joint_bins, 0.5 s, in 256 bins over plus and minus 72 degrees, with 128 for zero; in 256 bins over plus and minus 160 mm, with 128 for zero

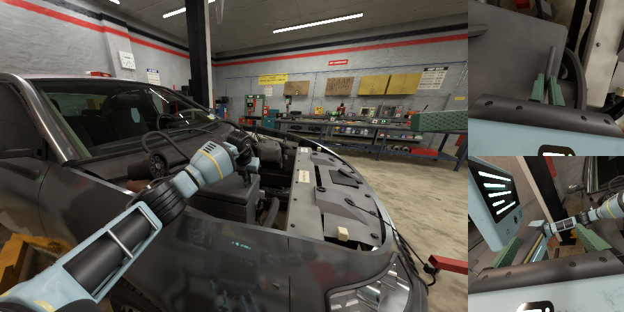R joints 93 23 -19 99 -44 80 -8, 352 -87 1427, -43 90 -7, 89 41 -22, 110. L joints 99 23 -52 53 -126 90 26, 714 273 1106, 40 -2 -92, 9 -99 6, 10. Torso joints 475. Camera 149 43 1437, 83 44 -34, 47 -88 0

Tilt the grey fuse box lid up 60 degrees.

128 128 128 128 128 128 128 255 139 132 129 126 130 133 121 0 128
